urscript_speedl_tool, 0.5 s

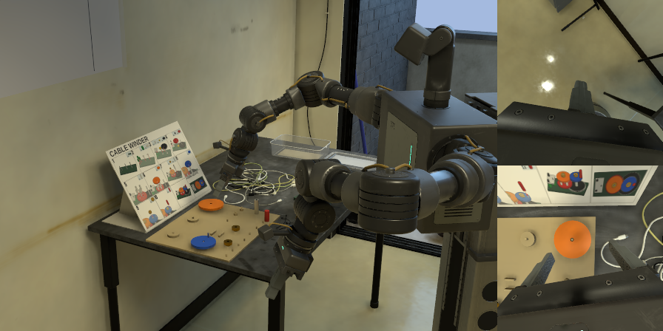R -97 842 2079, -41 91 10, 25 0 97, 103. L 52 722 1178, -42 91 -5, -12 0 99, 0. Base. Camera 925, 0 34 94, 100 0 0

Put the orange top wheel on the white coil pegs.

speedl(in_tool([0.019, -0.030, 0.066, -0.01, 0.00, 0.04]), a=5) # right
rq_move(16) # right
speedl(in_tool([0.000, 0.000, 0.000, 0.00, 0.00, 0.00]), a=5) # left
rq_move(255) # left
set_base([0.000, 0.000, 0.000])
